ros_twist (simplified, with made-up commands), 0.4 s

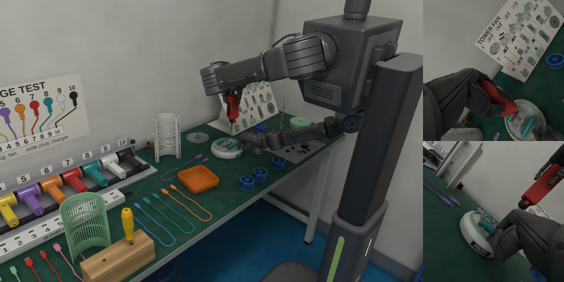R 468 -53 843, 51 3 -86, 86 4 51, 0, tips 17 37 67, 15 39 104, 5 37 63, -9 34 56, -19 32 50. L 540 -85 1029, -1 0 -100, -95 30 1, 35, tips 13 -15 104, 18 -64 105, 4 -63 105, -10 -63 102, -23 -59 92. Base. Camera -360 953 1582, 62 -62 -48, -70 -72 2

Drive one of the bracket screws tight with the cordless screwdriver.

right_twist: {linear: {x: 0.000, y: 0.000, z: 0.000}, angular: {x: 0.00, y: 0.00, z: 0.00}}
right_gripper: {position: 0.000}
right_thumb: {thumb_x: 0.000, thumb_y: 0.000, thumb_z: 0.000}
right_index: {index_x: 0.000, index_y: 0.000, index_z: 0.000}
right_middle: {middle_x: 0.000, middle_y: 0.000, middle_z: 0.000}
right_ring: {ring_x: 0.000, ring_y: 0.000, ring_z: 0.000}
right_little: {little_x: 0.000, little_y: 0.000, little_z: 0.000}
left_twist: {linear: {x: 0.001, y: 0.000, z: -0.003}, angular: {x: 0.00, y: 0.00, z: 0.00}}
left_gripper: {position: 0.021}
left_thumb: {thumb_x: 0.000, thumb_y: 0.000, thumb_z: 0.000}
left_index: {index_x: 0.000, index_y: 0.000, index_z: 0.000}
left_middle: {middle_x: 0.000, middle_y: 0.000, middle_z: 0.000}
left_ring: {ring_x: 0.000, ring_y: 0.000, ring_z: 0.000}
left_little: {little_x: 0.000, little_y: 0.000, little_z: 0.000}
cmd_vel: {linear: {x: 0.000, y: 0.000}, angular: {z: 0.000}}
